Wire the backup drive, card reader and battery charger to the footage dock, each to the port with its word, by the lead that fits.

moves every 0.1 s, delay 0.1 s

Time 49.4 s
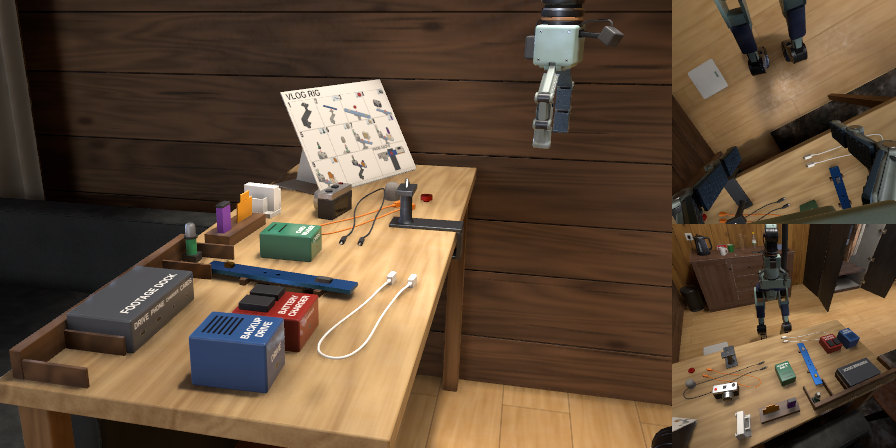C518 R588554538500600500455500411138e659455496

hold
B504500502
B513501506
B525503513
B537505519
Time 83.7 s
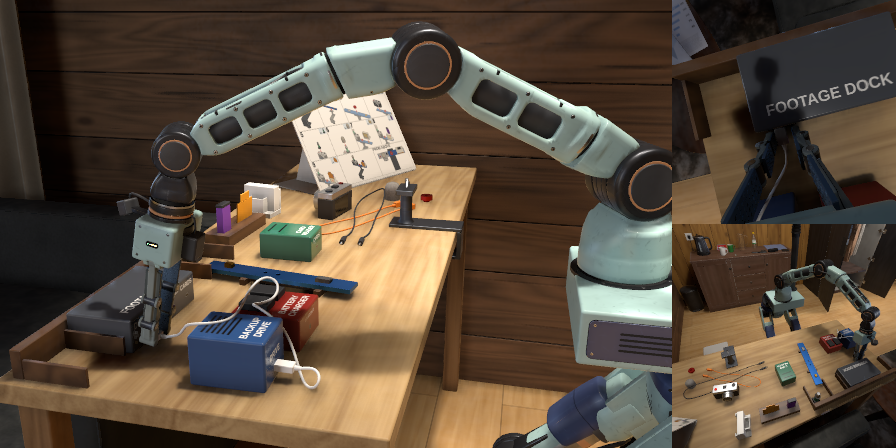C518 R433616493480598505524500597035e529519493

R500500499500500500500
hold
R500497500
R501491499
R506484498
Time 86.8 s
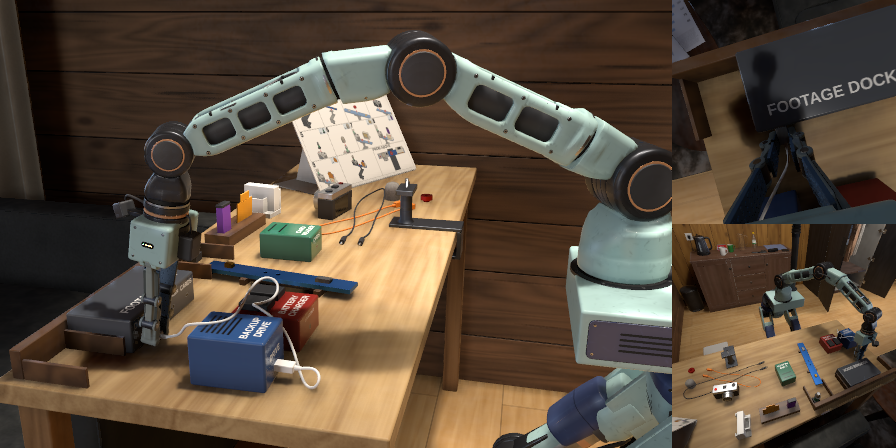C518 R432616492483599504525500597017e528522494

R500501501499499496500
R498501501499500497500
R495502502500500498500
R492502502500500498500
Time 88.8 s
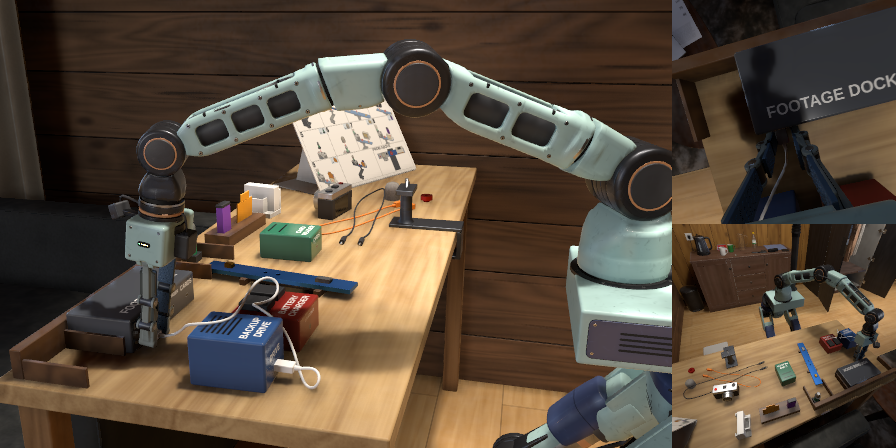C518 R432616493486599504524500597033e526525494

hold
hold
hold
R500494500
R502488499
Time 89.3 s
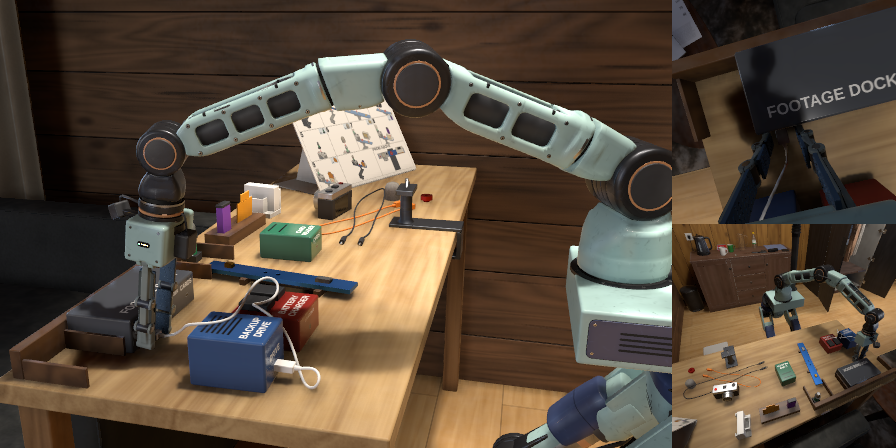C518 R432616493486599504524500597040e526525494

R507481498
R512478497
R509482497
R504491498
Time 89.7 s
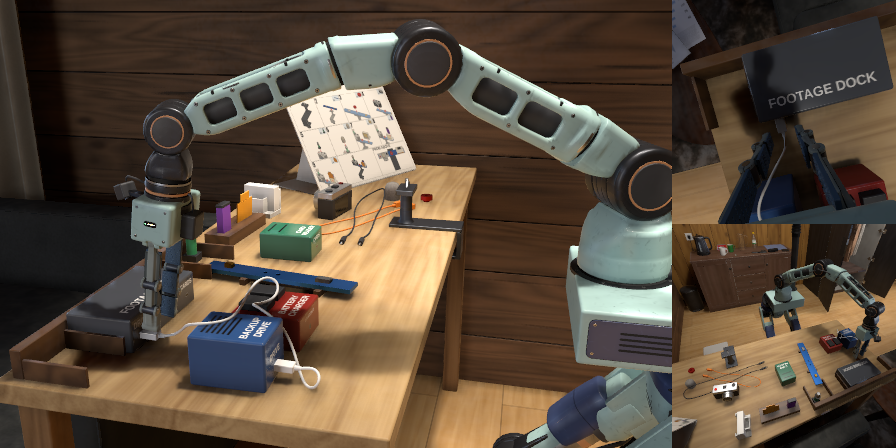C518 R436608492486599503524500597040e530518494

R501498499500500499500
R501499500
hold
hold
hold
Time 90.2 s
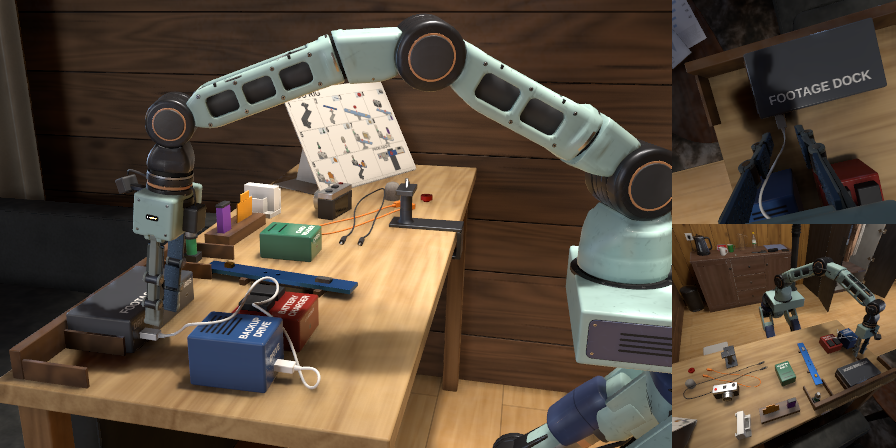C518 R436606492486599503524500597040e531517493

R512484520499509498500
R526469541499517496500
R533469553498520496500
R535483553497520496500
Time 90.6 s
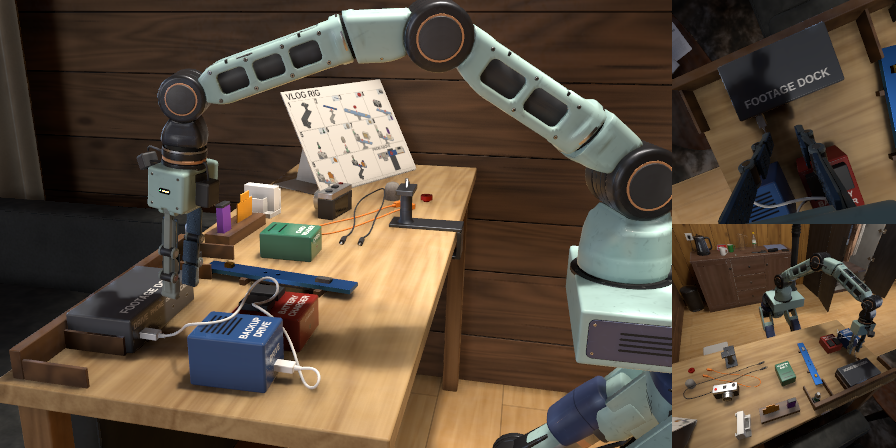C518 R443598503490599504539500592040e534511497

R536494556497520496500
R537498559498521496500e514485518
R537500558498520496500e512489518
R538499557497520496500e511491521
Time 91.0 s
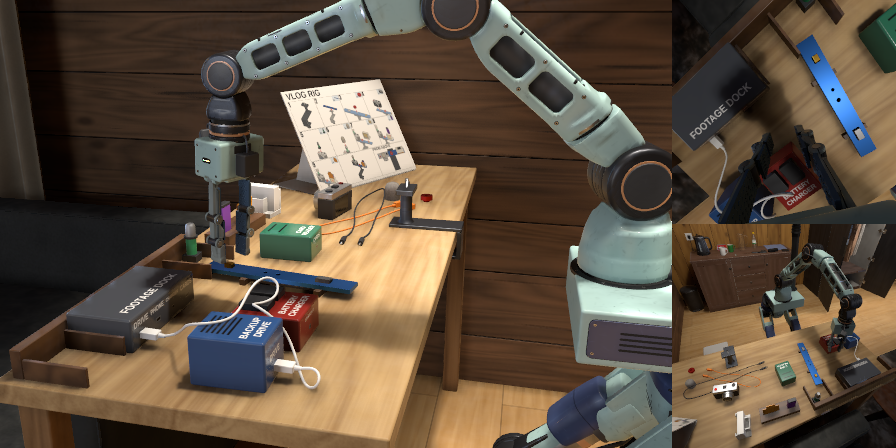C518 R459595528496600502566501575040e542501506

R538499559497520496500
R537500558497520497500
R538500558496520497500
R539500558496520497500
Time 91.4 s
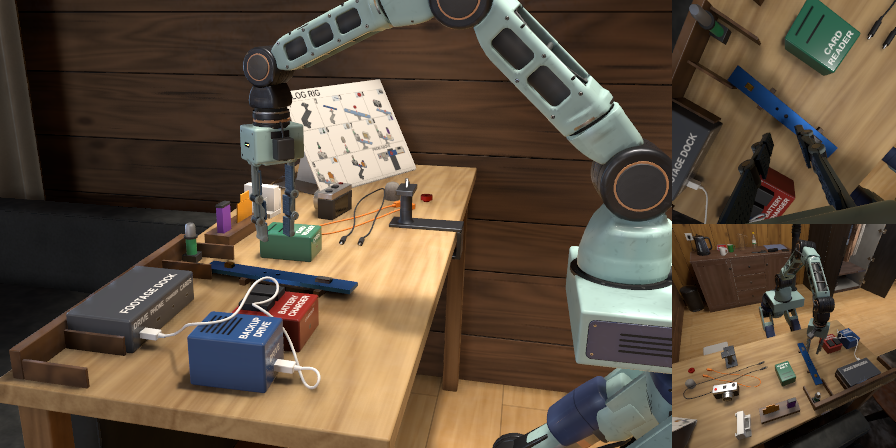C518 R475595554501600497586501552040e547497516

R538501559496520498500
R537500557496520498500e505505527
R538500559496520498500e505508528
R538501557496519499500e507510531
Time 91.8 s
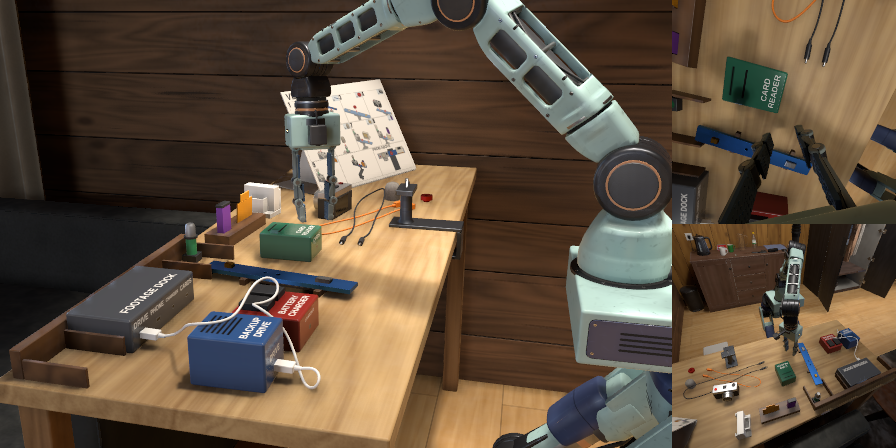C518 R491595580502599490597500523040e550498529

R538503557496520500500
R537506556496520500500
R536518554496520500500
R531530546497518500500
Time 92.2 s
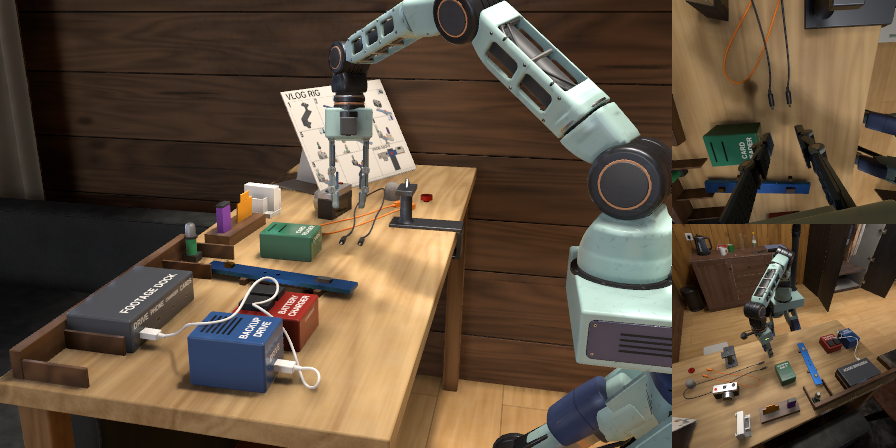C518 R507597606499598483600500493040e554504545

R521532530498513500500
R510527514499508500500
R504519505
R502512503501502500500
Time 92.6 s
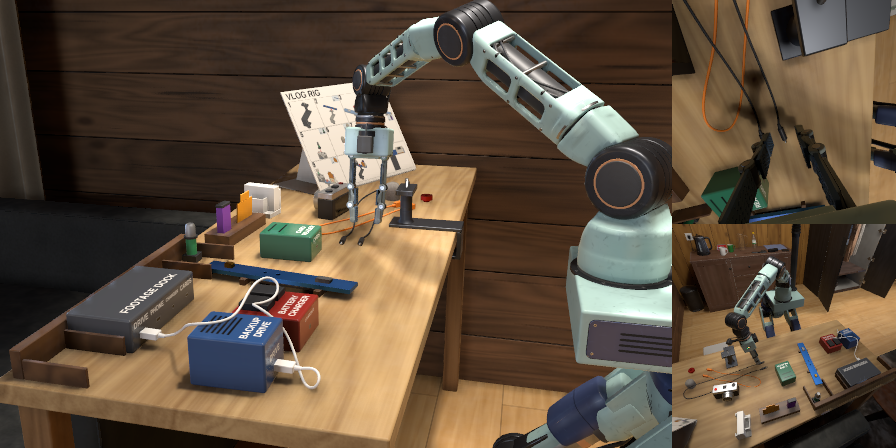C518 R515610617495598479597499475040e555513557

R501505501
hold
hold
R500500500
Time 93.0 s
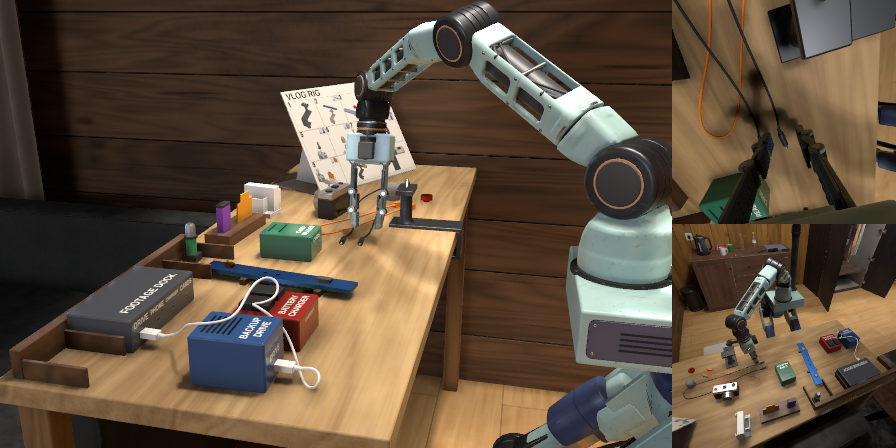C518 R515612618495598480597500474040e555514558

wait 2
R496505495500496500485e495502497
R493510490500493500500e492503495
R492512490500493500500
R494509493500495500500
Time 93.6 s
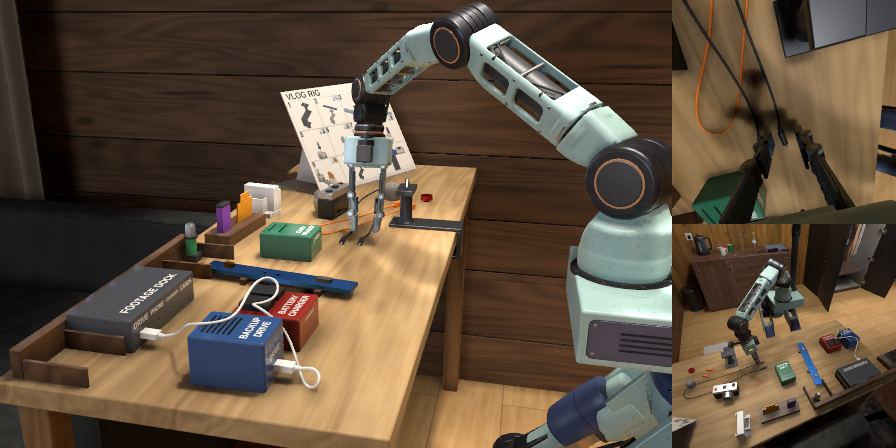C518 R514614616496598480598500479031e554515557

R497507496
R499507497
R500507498
R500506499
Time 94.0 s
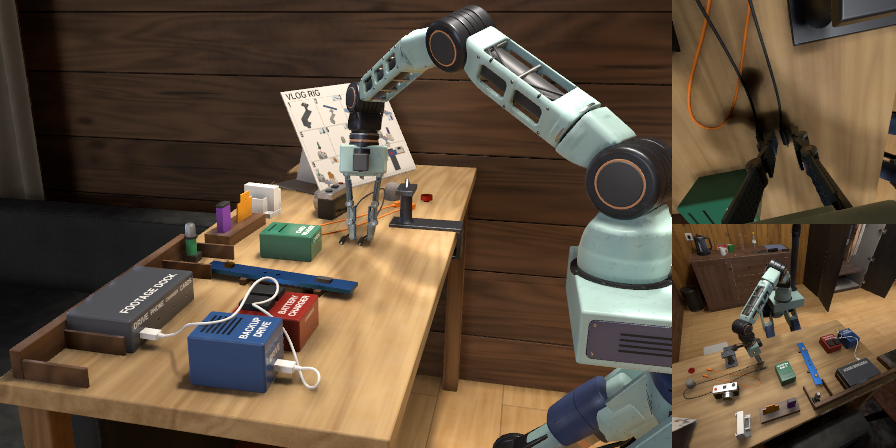C518 R512618613497598480599500483025e552516556

hold
R500502500
hold
hold
R500502500500500500475
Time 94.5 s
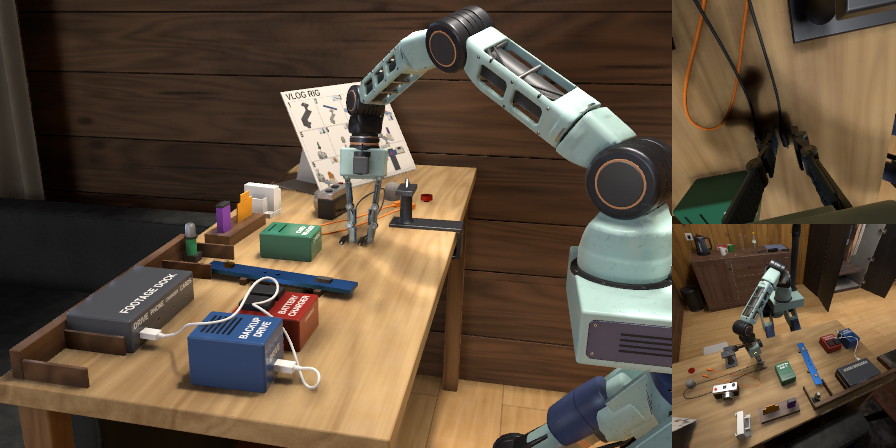C518 R512619613497598480599500483025e552516556

hold
hold
hold
hold
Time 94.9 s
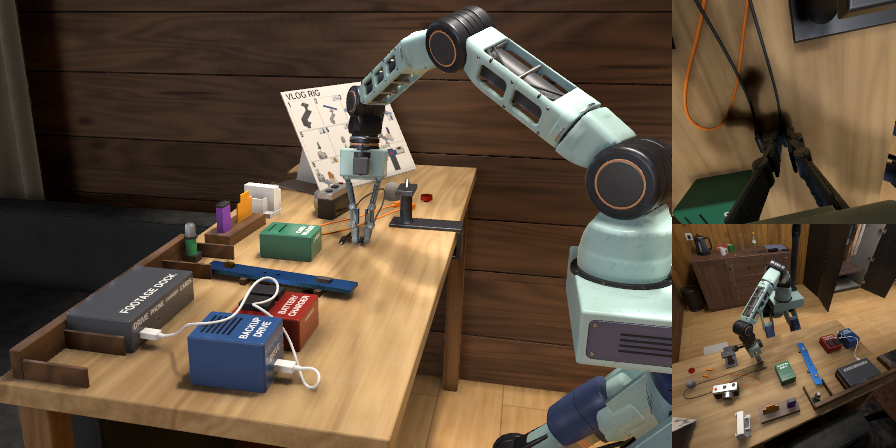C518 R512619613496598480599500484011e552516556

hold
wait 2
R500486497500501500500
R501471492500505500500
R501458479500513500500
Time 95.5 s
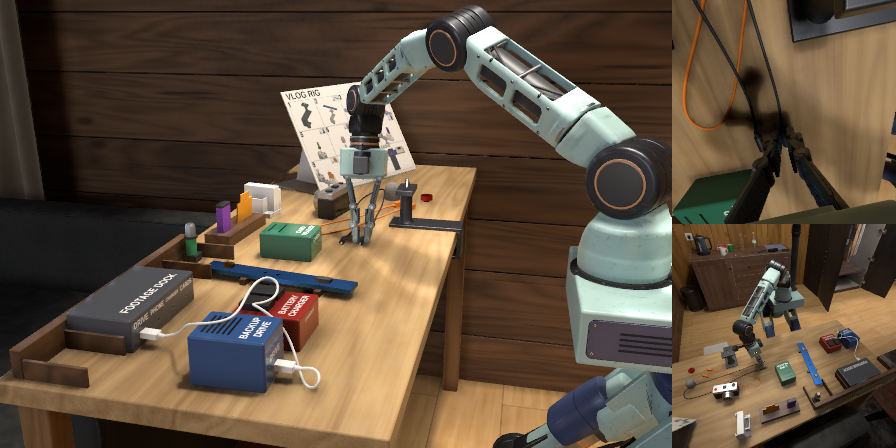C518 R512618613497598480599500483011e553515556

R501456466500520500500
R502461455500524500500e513456455
R503471449499525500500e515460452
R503484443499525500500
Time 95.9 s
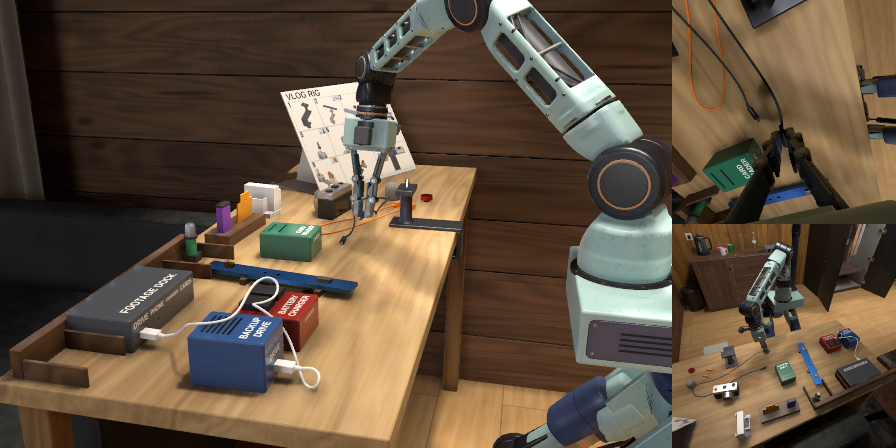C518 R513600599490598483590501457011e558497541

R504494438499525499500
R504498436499525499500
R503499435499526500500
R503499436499526500500
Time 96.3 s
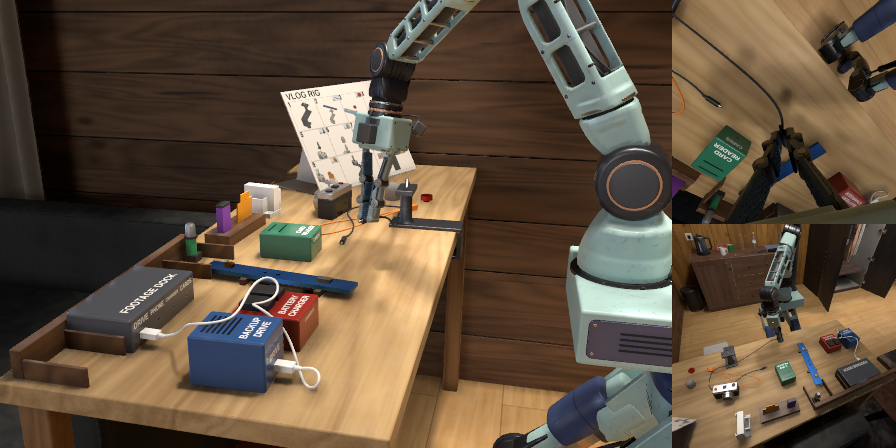C518 R515596572484598487567501426011e570482520

R501500436499525500500
R496500436499525500500
R490500437499525500500
R483502439499526500500
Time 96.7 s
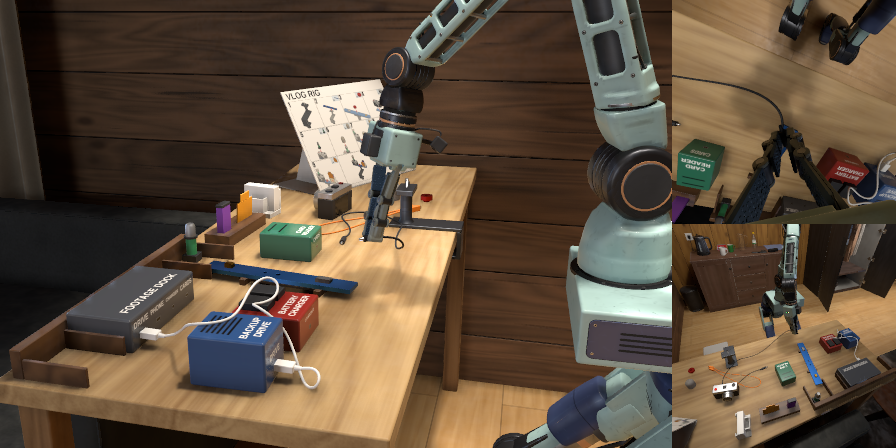C518 R516596544480598494534501406011e586474507

R478506442499526500500
R477516445498526501500
R479525449499525501500
R485526460499518501500
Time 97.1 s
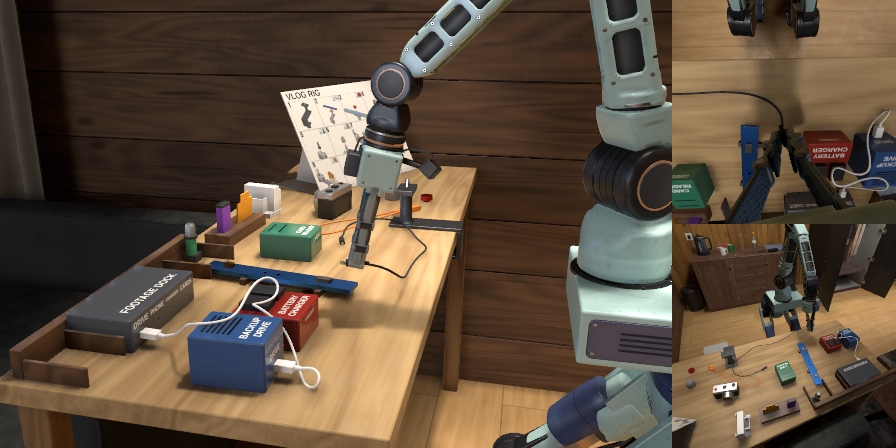C518 R508599518480598502495501400011e587474500

R490520472499510501500
R494512483499506501500
R496507490499504500500
R498504495
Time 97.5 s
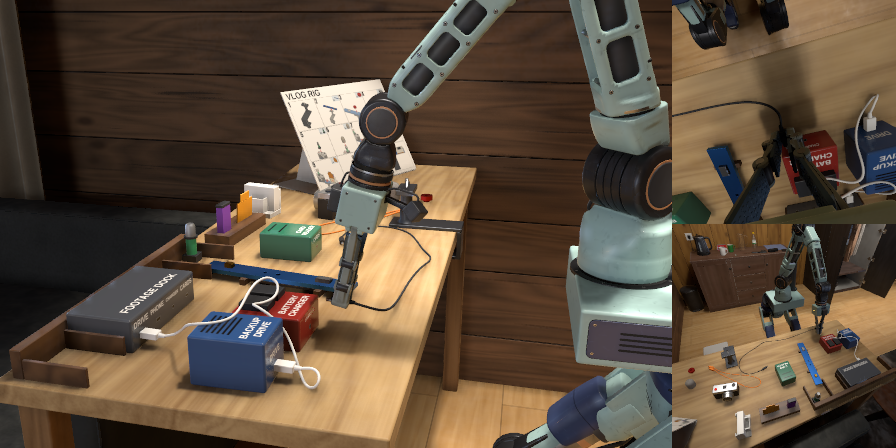C518 R503608504480598506476501403011e578478491

hold
hold
hold
hold
hold
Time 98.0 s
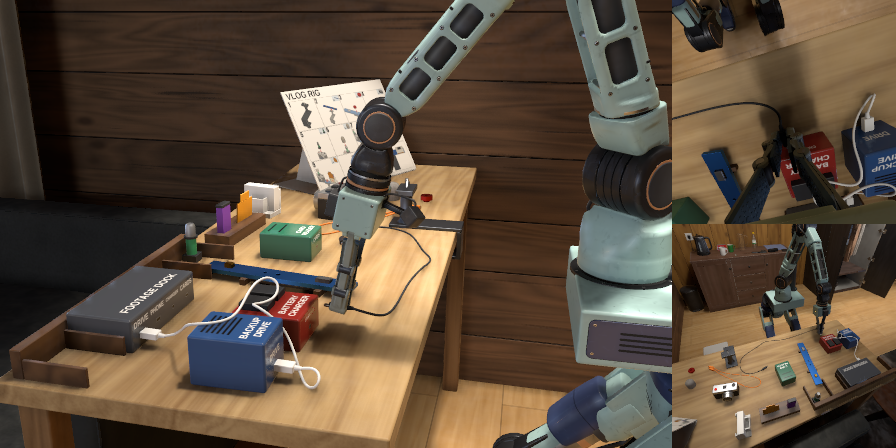C518 R503609503480598505475500403011e577478490

hold
R498506495e495503492
R495512489
R494514485
R495513487
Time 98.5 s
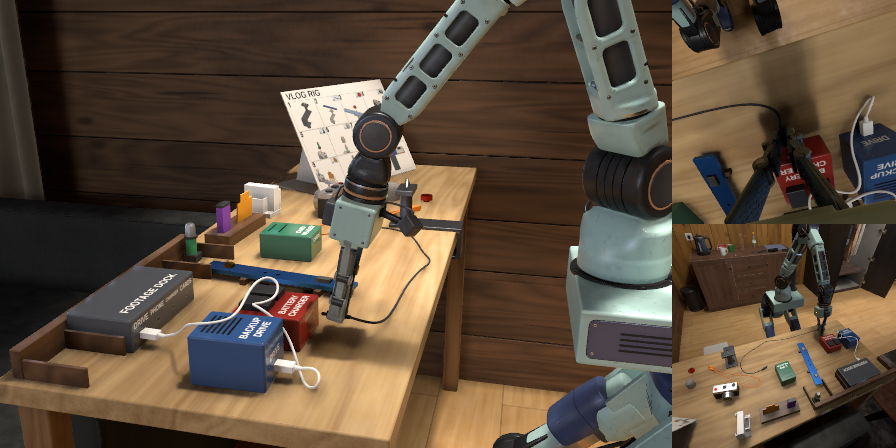C518 R501613500480598505475500403011e574479488

R496508492
R495502498
R495499502
R495499502
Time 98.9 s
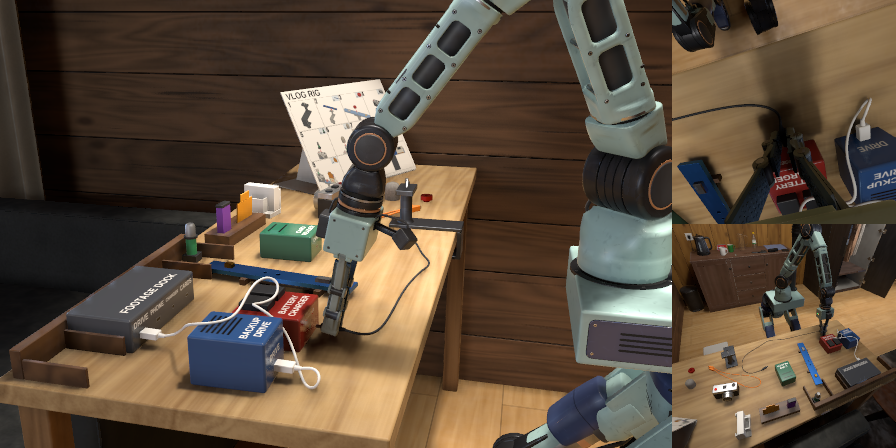C518 R499616497480598505475500403011e571482485

R496500501
R496500501
R497501501
R498501501
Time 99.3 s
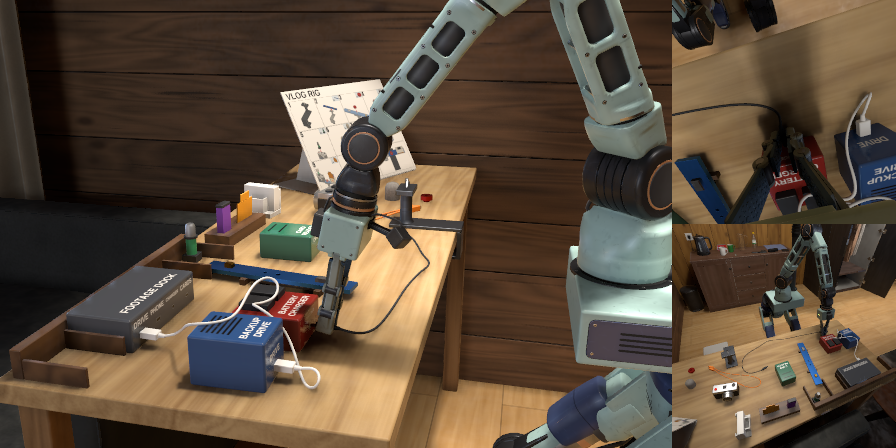C518 R497615498480598505475500403011e569482485

R498501500
R497501501500499501500
R498501501500495500500
R498502502500493499500
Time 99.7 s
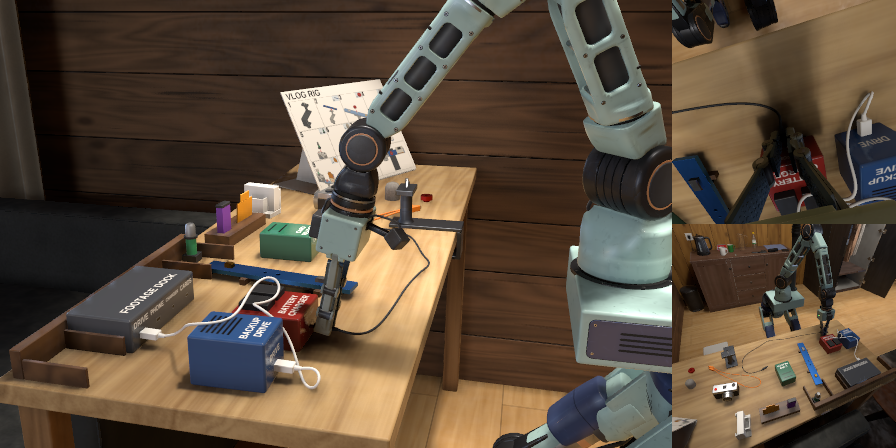C518 R497616498480598505476500403011e569483485

R497502500500503499500
R497502498500513500500
R497502500500503500500
R498502503500489500500
